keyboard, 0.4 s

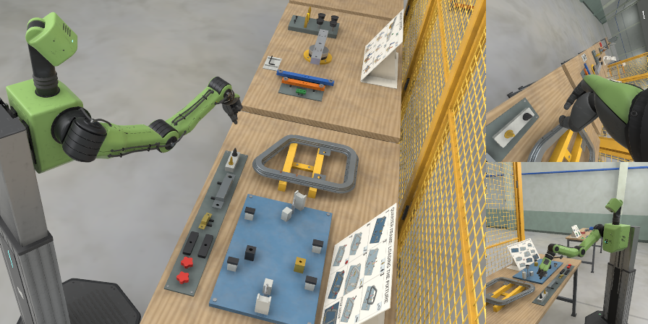R 72 1216 1743, 41 91 -8, 5 7 100, 6, tips 16 31 123, 16 61 124, 6 43 73, -10 40 65. Base. Camera 1403, 5 63 77, 100 -8 0

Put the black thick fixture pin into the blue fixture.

> d7 f90 s4 i3 q3 l9 z10 thumb 0 -1 0 index 0 2 0
